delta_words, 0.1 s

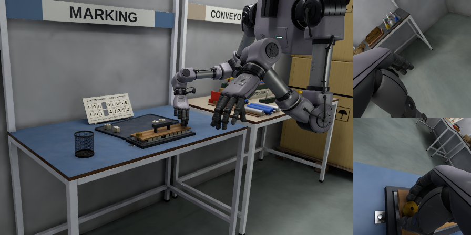R 57 446 1576, -2 100 1, 17 1 -98, 30, tips 15 24 124, 22 69 125, 5 69 125, -11 40 66, -27 38 59. L 166 241 892, 0 100 0, 77 1 64, 96, tips 15 12 123, 26 -105 124, 5 -106 125, -16 -106 122, -40 -102 103. Base. Camera 501, 1 26 97, 100 -5 0

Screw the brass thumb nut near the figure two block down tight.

R up 1 near 1 ccw 26 tipright 1 close 6t500504500i500495500m500496500r500500500l500500500 L near 1t500500500m500500500 B500500500
